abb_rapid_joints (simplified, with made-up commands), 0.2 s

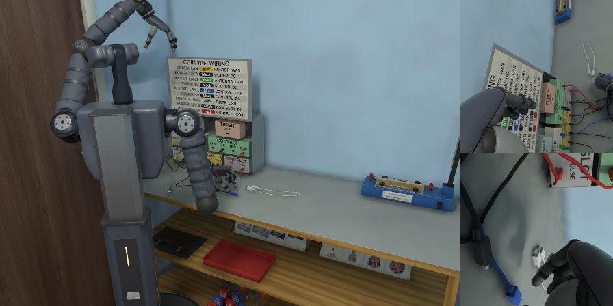R joints -10 11 -8 118 -48 -102 19, 332 -386 798, -44 -55 -71, 78 -62 0, 14, tips 15 26 124, 15 68 125, 6 43 74, -10 40 66, -22 38 60. L joints 143 -3 -85 42 -46 96 156, 423 -93 1450, 15 16 -97, -13 98 15, 96, tips 15 12 123, 21 -106 124, 4 -106 125, -13 -107 122, -28 -104 102. Torso joints 701. Base. Camera -1350 -373 1599, 94 -1 -35, -2 -100 -3
T_ROB_R: MoveAbsJ [-10.1,10.6,-7.8,118.2,-48.1,-102.3,19.4], v10, fine, tool0;
T_ROB_R: g_MoveTo 14.4;
T_ROB_R: Set_thumb [15.3,26.2,124.4];
T_ROB_R: Set_index [15.0,67.9,125.2];
T_ROB_R: Set_middle [6.3,43.4,74.2];
T_ROB_R: Set_ring [-9.8,40.3,65.7];
T_ROB_R: Set_little [-21.6,38.5,59.5];
T_ROB_L: MoveAbsJ [142.8,-3.5,-85.2,41.9,-46.5,96.4,156.1], v10, fine, tool0;
T_ROB_L: g_MoveTo 96.0;
T_ROB_L: Set_thumb [15.1,12.0,123.1];
T_ROB_L: Set_index [21.1,-105.7,124.2];
T_ROB_L: Set_middle [4.0,-106.2,125.3];
T_ROB_L: Set_ring [-12.5,-106.9,121.6];
T_ROB_L: Set_little [-28.1,-104.4,102.2];
Set_torso [700.9];
Set_base [0.0,0.0,0.0];

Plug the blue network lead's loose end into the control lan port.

T_ROB_R: MoveAbsJ [-11.9,10.9,-7.8,116.2,-47.4,-99.0,21.7], v100, fine, tool0;
T_ROB_R: Set_thumb [15.7,26.4,123.9];
T_ROB_R: Set_index [14.9,67.3,125.1];
T_ROB_R: Set_middle [6.3,43.6,74.1];
T_ROB_R: Set_ring [-9.8,40.4,65.6];
T_ROB_R: Set_little [-21.2,38.5,59.0];
T_ROB_L: Set_thumb [15.0,12.0,123.1];
T_ROB_L: Set_index [21.1,-105.6,124.2];
Set_base [0.1,0.0,0.0];
